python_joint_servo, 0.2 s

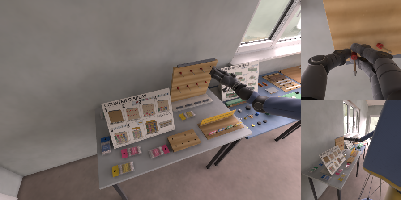R joints 76 74 -111 99 35 -5 1, 916 -526 1076, 96 29 0, -29 94 18, 0, tips 0 -10 176, 15 9 178, -15 9 178. Torso joints 776. Base. Camera 137 -16 1595, 71 -5 -70, -8 -100 -1
arm.servo_j([1.320, 1.296, -1.936, 1.721, 0.608, -0.093, 0.022])
arm.gripper.move(0.000)
arm.move_thumb(0.000, -0.010, 0.176)
arm.move_index(0.015, 0.009, 0.178)
arm.move_middle(-0.015, 0.009, 0.178)
torso.move(0.776)
base.move(0.000, 0.000, 0.000)

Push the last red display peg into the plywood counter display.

arm.servo_j([1.377, 1.375, -1.923, 1.831, 0.395, -0.142, 0.058])
arm.move_thumb(0.000, -0.008, 0.176)
arm.move_index(0.015, 0.007, 0.177)
arm.move_middle(-0.015, 0.007, 0.178)
base.move(0.000, 0.000, -0.001)
